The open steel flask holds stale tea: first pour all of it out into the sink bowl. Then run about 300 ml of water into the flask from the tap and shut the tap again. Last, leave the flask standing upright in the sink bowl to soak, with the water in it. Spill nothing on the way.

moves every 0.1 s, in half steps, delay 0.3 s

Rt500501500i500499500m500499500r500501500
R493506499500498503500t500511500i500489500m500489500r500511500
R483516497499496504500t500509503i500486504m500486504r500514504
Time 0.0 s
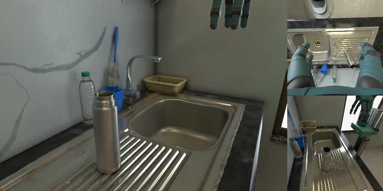C519 R549497371500600500450500414126t518426647i518574647m482574647r482426647e623431386

R465534495497494511500t500503499i500497499m500497499r500503499
R445552495497492517500t500500499i500499499m500499499r500501499
R424570494497486525500i500501498m500501498r500499498
R410584494497482531500t500503500i500499499m500499499r500501499
R401594494497480537500t500509502i500487502m500487502r500513502
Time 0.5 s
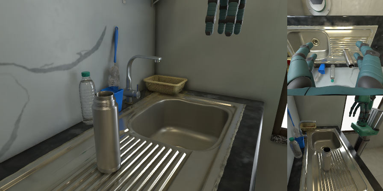C519 R544501370495600499452497412114t518434648i518564648m482564648r482436648e621432386

R401596494498478541500t500523502i500467501m500467501r500533501
R405592495501478544500t500507500i500491501m500491501r500509501
R412586499501478544500t500492498i500512498m500512498r500488498
R422580504504480544500
R429576505504480544500
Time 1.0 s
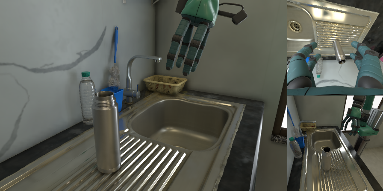C519 R521522368469595494469485406079t518450649i518544649m482544649r482456649e612436385

R439568507507482544500
R449560508510482544500
R459552510511484545500
R467544512512484544500
R476536515514486543500
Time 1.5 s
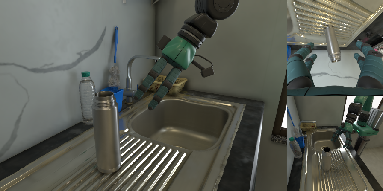C519 R503540369440579491491481402109t518437647i518562647m482562647r482438647e601442384

R486530517514488543500
R494522514512490538500
R500514511512494533500
R501506510510496524500
R503504506506496517500
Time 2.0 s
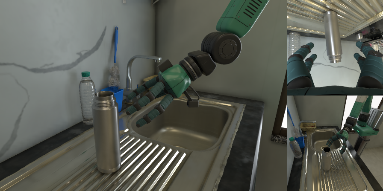C519 R496548372419558489506491401110t518437647i518563647m482563647r482437647e591450384

R501502504504498510500
hold
hold
Rt500502500i500499500m500499500r500501500
R493502499t500506500i500495500m500495500r500505500
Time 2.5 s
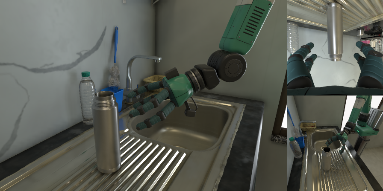C519 R496550374410542490511500401110t518437647i518563647m482563647r482437647e586455385

R486504497
R472508494i500495500m500495500r500505500
R459512493i500495500m500495500r500505500
R446516491t500501500i500495500m500495500r500505500
R441520491t500497500i500495500m500495500r500505500
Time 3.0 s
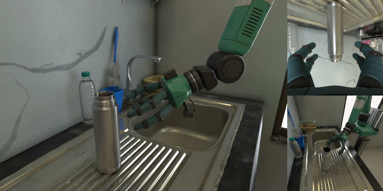C519 R495550374410542490511500401101t518442647i518559647m482559647r482441647e585456384

R444518491i500495500m500495500r500505500
R452516494i500495500m500495500r500505500
R465510495i500495500m500495500r500505500
R476506498i500495500m500495500r500505500
R487502498i500495500m500495500r500505500
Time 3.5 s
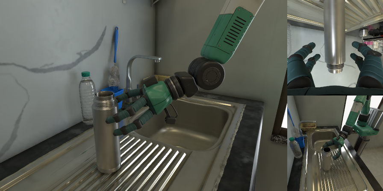C519 R482554372410543490511500401095t518440647i518551647m482551647r482449647e579463383

Ri500495500m500495500r500505500
Ri500495500m500495500r500505500
R500500500i500495500m500495500r500505500
Ri500495500m500495500r500505500
Ri500495500m500495500r500505500
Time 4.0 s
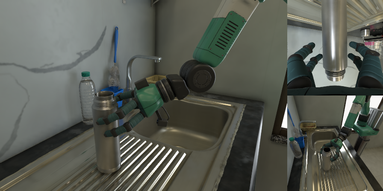C519 R478555372410542490511500401088t518440647i518544647m482544647r482456647e576466383

Ri500495500m500495500r500505500
Ri500495500m500495500r500501500
Rt500505500i500499500m500499500r500501500
Rt500518500i500488498m500488498r500513498
Rt500529499i500472493m500472493r500530493
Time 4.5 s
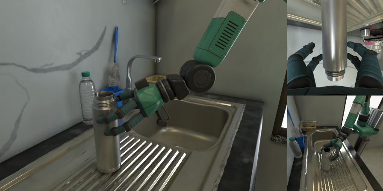C519 R478555372410542490511500401083t518440647i518538647m482538647r482461647e576466383

Rt500536495i500457484m500458484r500545484
Rt500528494i500457482m500457482r500549481
hold
Ri500458483
hold
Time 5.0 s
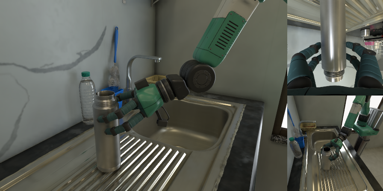C519 R478555372410543490511500401058t518459647i518533646m482532646r482461646e576466383

hold
R500494500
R500484497
R500468497
R499454496
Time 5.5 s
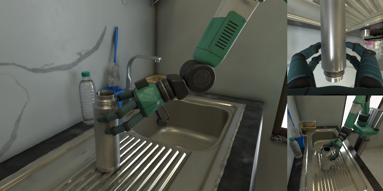C519 R478555372410543490511500401058t518459647i518533646m482532646r482461646e576466383

R500456497
R500468497
R500484497
hold
hold
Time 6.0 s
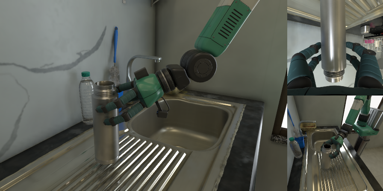C519 R478548371410543490511500401058t518459647i518533646m482532646r482461646e580462383

hold
R507498507
R515498516
R525496531500502500500
R536498543
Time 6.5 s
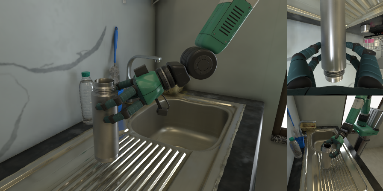C519 R478547371410543490511500401058t518459647i518533646m482532646r482461646e581461383

R548498560500504500500
R559498571500506500500
R570496585500508500500
R577498593500508500500
R580498598500508500500
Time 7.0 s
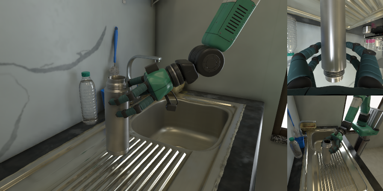C519 R485547380410543492509500400058t518459647i518533646m482532646r482461646e583458387

R581498600500508500500
R581498600500508500500
R581498597500508500500
R577500595497508500500
R576502591492510500500
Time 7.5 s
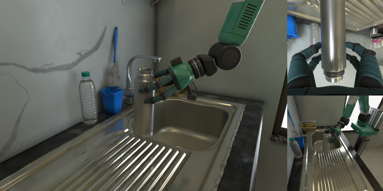C519 R502547401410542497504500400058t518459647i518533646m482532646r482461646e590451399

R569506584483514500500
R562508574473518501500
R552512564463522503500
R546518556453524504500
R535524544443526502500
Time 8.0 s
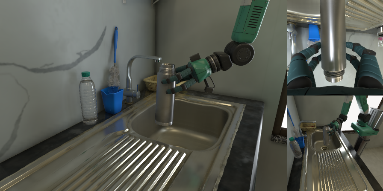C519 R522547424409542502494493400058t518459647i518533646m482532646r482461646e597448414

R528530534436528504500
R521534527433528507500
R518540521432528508500
R513544516435526508500
R508548509436526509500
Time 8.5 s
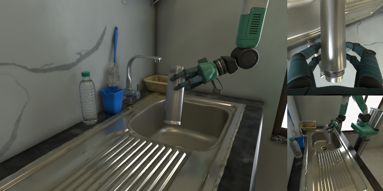C519 R532553436409541503476451416058t518459647i518533646m482532646r482461646e599451427

R506552503438524511500
R503550503439522512500
R501546501443520511500
R500540500446518511500
R501532499450516509500
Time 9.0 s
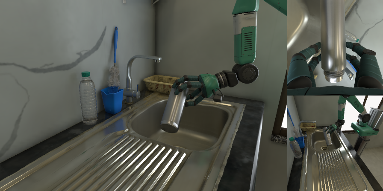C519 R534564439406535503467415459058t518459647i518533646m482532646r482461646e591465438

R501526499452516511500
R500520500455514508500
R500518500458512508500
R500516500458510508500
R503516500458510508500
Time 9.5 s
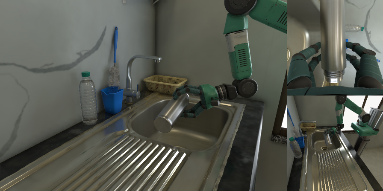C519 R534572439404528503472404499058t518459647i518533646m482532646r482461646e585479444

R501512499458510508500
R501512499455510508500t500533491i500453479m500454479r500554478
R500508500452510508500
R500508500450510507500
R500504500450512507500
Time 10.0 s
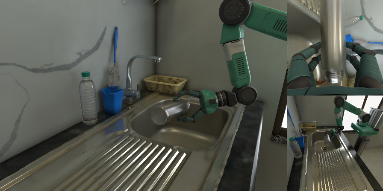C519 R534576439403523503480409538058t518459647i518533646m482531646r482461646e582488446

R500504500448512507500
R500502500449510505500
R500500500453508507500
R503498500463506505500
R500500500470506504500
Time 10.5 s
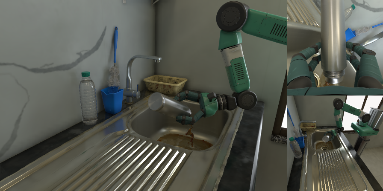C519 R534578439402518504490432573057t518459646i518533646m482531646r482462646e580493447

R500498500477504503500
R500500500484502501500
hold
hold
hold
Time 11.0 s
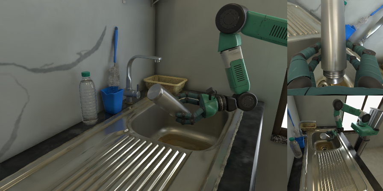C519 R534577439401516504496454588057t518459646i518533646m482531646r482462646e580494448

hold
hold
hold
hold
hold
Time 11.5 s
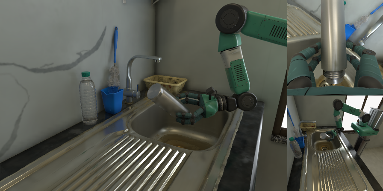C519 R534578439401516504496455589057t518459646i518533646m482531646r482462646e580494448

hold
R500498500499500501500
hold
hold
hold
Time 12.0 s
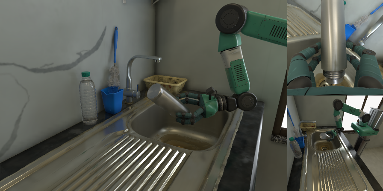C519 R534578439401516504496455589057t518459646i518533646m482531646r482462646e580494448

hold
hold
R500498503507500499500
R500498506517496497500
R501496513533492496500
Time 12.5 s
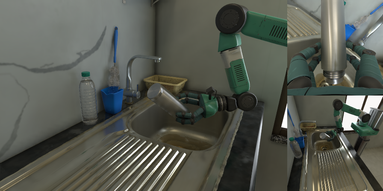C519 R534577439401516503496455589057t518459646i518533646m482531646r482462646e580495448

R501494518545488495500
R501492524562486492500
R500492528576482489500
R501492533586480488500
R501492535592478485500
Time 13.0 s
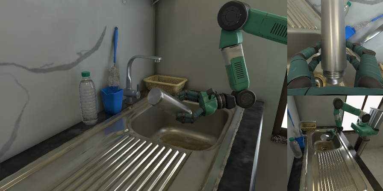C519 R534577441402518502491440579057t518459646i518533646m482531646r482462646e582492450

R503494537593476487500
R501496538593474487500
R502502542592472488500
R502506545592470488500
R501510547592468488500
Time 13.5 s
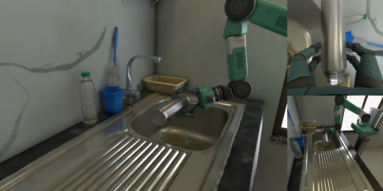C519 R534576449404528502472405511058t518459646i518533646m482531646r482462646e589483452

R501512550589466488500
R500518548588466489500
R502522548585468489500
R502526545584468491500
R501528544578470494500
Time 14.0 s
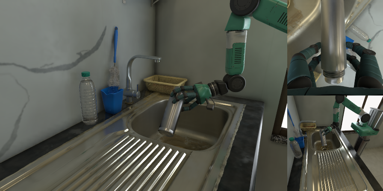C519 R535578461407537502470429436058t519459646i518533646m482531646r482462646e595480456

R501536538568472495500
R501544533557478495500
R503550525544484496500
R501550518531488497500
R501548510518492499500
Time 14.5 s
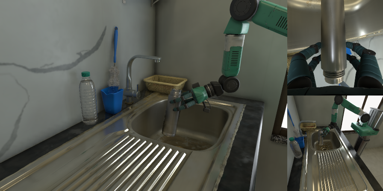C519 R535586471409541504488484402058t519460646i518533646m482531646r482462646e598484461

R500542506508496500500
R500532500
R500522500
R500510500
hold
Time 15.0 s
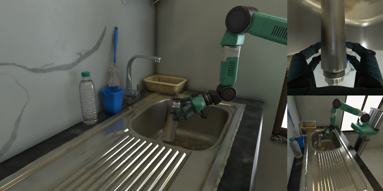C519 R535597474409542505496504400058t519460646i518533646m482531646r482462646e597495466

hold
hold
R501502499
R501506499
R500510500
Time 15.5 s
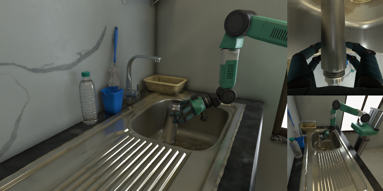C519 R535600474409542505496504400058t519460646i518533646m482531646r482462646e596498466

R500510500
R500512500
R501512499
R500512500
R501498499
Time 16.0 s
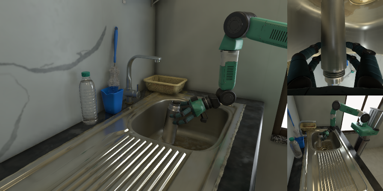C519 R535602474409542505496504400058t519460646i518533646m482531646r482462646e596500466

hold
hold
R500500500
hold
hold
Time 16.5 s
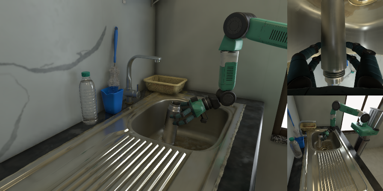C519 R535602474409542505496504400058t519460646i518533646m482531646r482462646e596500467

Rt500520496i500469491m500470491r500535491
Rt500503500i500494500m500494500r500506500
Rt500498500i500501500m500501500r500499500
Rt500496500i500503500m500503500r500497500
Rt500493500i500510500m500510500r500493500
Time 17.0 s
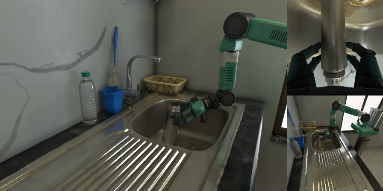C519 R535602474409542505496504400058t519459646i518534646m482531646r482462646e596500467

Rt500481499i500525499m500527499r500480499
Rt500485500i500522500r500482500
Rt500493500i500513500m500515500r500489500
Rm500504500
hold
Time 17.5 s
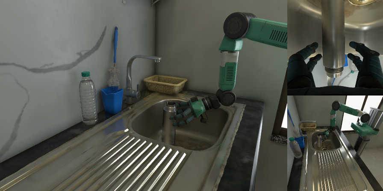C519 R535602474409542505496504400090t519445646i518551647m482549647r482448647e596500467

hold
hold
R501496501
R501488501
R503474500
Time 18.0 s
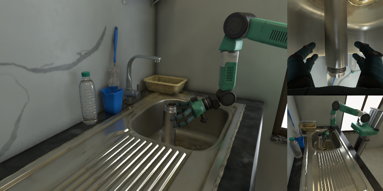C519 R535602474409542505496504400100t519442647i518558647m482559647r482441647e596500467

R504454499
R506432500
R508414500
R504402501
R494400506500500503500
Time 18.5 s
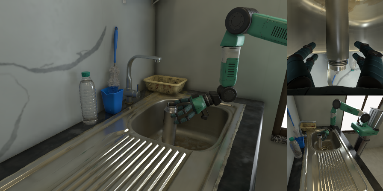C519 R536596474409542505496504400100t519442647i518558647m482559647r482441647e597496466

R477402511499500507500
R455412517497500511500
R433422521496498513500
R414440526496500513500
R401458527497500511500
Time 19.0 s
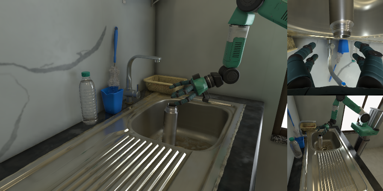C519 R535575475409540506496504400100t519442647i518558647m482559647r482441647e602476460

R394476526499500507500
R397488523499500504500
R406494519
R425500515
R446500511
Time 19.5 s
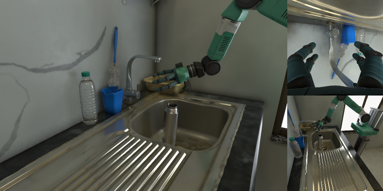C519 R512561482405532504496501400100t519442647i518558647m482559647r482441647e597474454

R467500507
hold
hold
hold
hold
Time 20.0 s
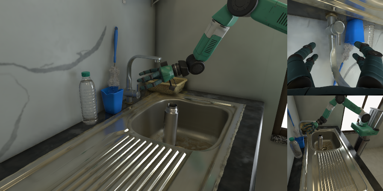C519 R498561485405531504496500400100t519442647i518558647m482559647r482441647e591480452

R491502506
R483504511
R470508521
R462510529
R463510531
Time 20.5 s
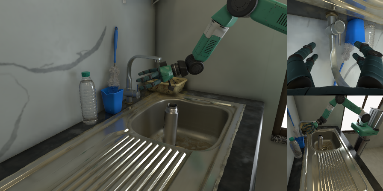C519 R497561485405531504496500400100t519442647i518558647m482559647r482441647e590481452

R473508532
R490504527
R504500527
R511498523
R514496523
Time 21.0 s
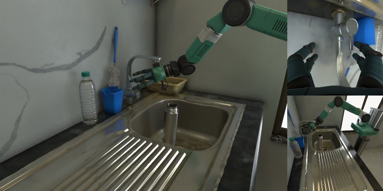C519 R489563492405531504496500400100t519442647i518558647m482559647r482441647e588488454

R514500523
R515502524i500495501
R515504524i500490501
R513504518i500488502
Ri500486502
